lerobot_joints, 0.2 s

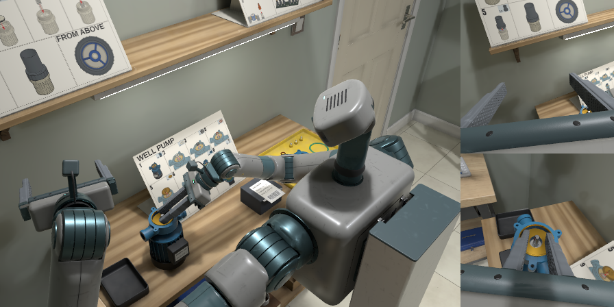R joints 52 8 -61 119 -143 78 25, 532 202 996, 37 69 -62, 88 -47 0, 33. L joints 14 75 61 129 -82 89 20, 411 480 1396, 92 -26 -28, -28 -96 -3, 128. Torso joints 722. Base. Camera -288 668 1939, 58 -54 -61, -68 -73 -1
{"right_j1.pos": 51.5, "right_j2.pos": 7.5, "right_j3.pos": -61.5, "right_j4.pos": 118.6, "right_j5.pos": -142.7, "right_j6.pos": 77.7, "right_j7.pos": 25.5, "right_grip.pos": 25, "left_j1.pos": 13.9, "left_j2.pos": 75.1, "left_j3.pos": 61.0, "left_j4.pos": 129.0, "left_j5.pos": -81.7, "left_j6.pos": 88.9, "left_j7.pos": 19.8, "left_grip.pos": 100, "t1.pos": 721.7, "forward.pos": 0.0, "left.pos": 0.0, "turn_left.pos": 0.0}

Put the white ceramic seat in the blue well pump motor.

{"right_j1.pos": 51.5, "right_j2.pos": 7.5, "right_j3.pos": -61.5, "right_j4.pos": 118.5, "right_j5.pos": -142.8, "right_j6.pos": 77.6, "right_j7.pos": 25.5, "right_grip.pos": 31, "left_j1.pos": 13.9, "left_j2.pos": 75.1, "left_j3.pos": 61.0, "left_j4.pos": 129.0, "left_j5.pos": -81.7, "left_j6.pos": 88.9, "left_j7.pos": 19.8, "left_grip.pos": 100, "t1.pos": 721.7, "forward.pos": 0.0, "left.pos": -0.1, "turn_left.pos": 0.0}
